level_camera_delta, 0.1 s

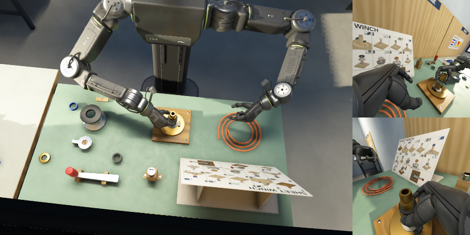R 21 948 421, 64 71 31, 42 1 -91, 24, tips 12 13 104, 12 63 105, 5 37 56, -9 35 50, -18 34 45. L 266 869 421, -77 57 28, 34 1 94, 25, tips 13 -13 105, 13 -65 106, 6 -37 62, -8 -34 55, -18 -33 50. Camera 1819, 4 91 41, 100 -4 0

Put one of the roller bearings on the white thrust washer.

R500529500500500500485t501507499i501493499m500500500r500500500l500500500 L500500500500500500501t500501500i500500500m500500500r500500500l500500500
